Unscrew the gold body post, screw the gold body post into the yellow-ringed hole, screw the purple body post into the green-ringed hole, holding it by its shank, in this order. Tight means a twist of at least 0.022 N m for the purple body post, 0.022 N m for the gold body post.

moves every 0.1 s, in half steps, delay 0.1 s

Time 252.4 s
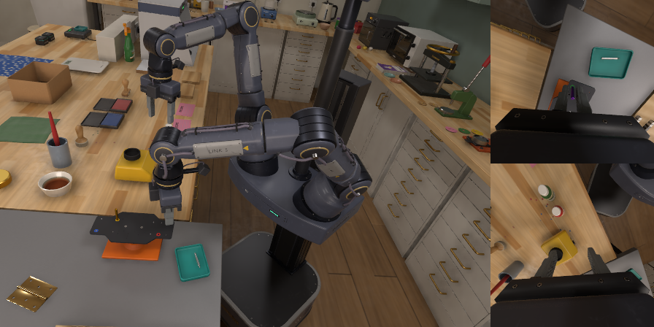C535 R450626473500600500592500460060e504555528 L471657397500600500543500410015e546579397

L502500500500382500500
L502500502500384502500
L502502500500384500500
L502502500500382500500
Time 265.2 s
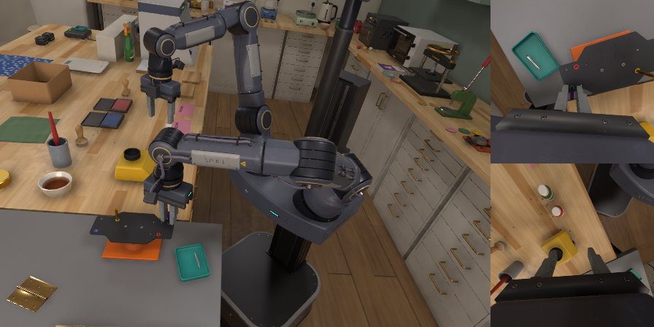C535 R450626472500600500592500460060e504555528 L471658397500600500402500521015e547589386

L502500500500380500500
L502500500500380500500
L502500500500384500500
L502502500500382500500e499486516
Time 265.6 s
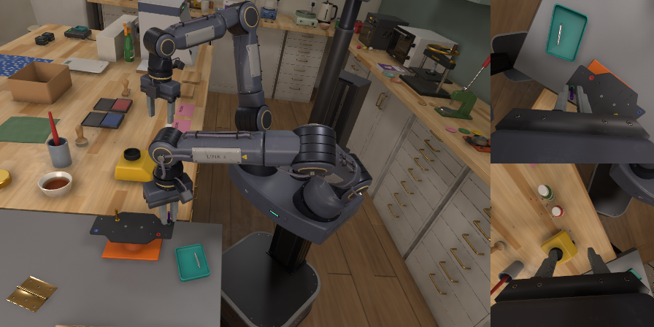C535 R450626473500600500592500460060e504555528 L471658397500600500416500446015e547584390

L502500500500382500500
L502500500500380500500
L502500502500382500500
L502502502500382500500
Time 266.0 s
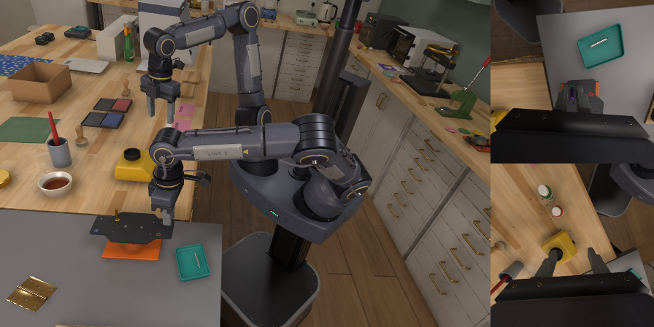C535 R450626472500600500592500460060e504555528 L471658397500600500499500400015e547581395

L502502500500382500500
L502500500500380500500
L502500500500382500500e498490522
L502502500500384500500
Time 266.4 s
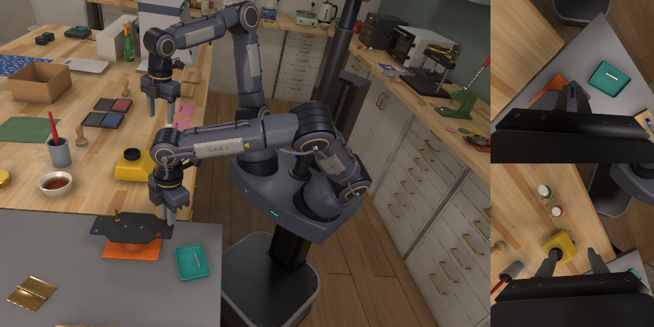C535 R450626473500600500592500460060e504555528 L471658397500600500578500438015e546578400

L502502500500382500500
L502500500498382500500
L502500500500382500500
L502500502500380500500
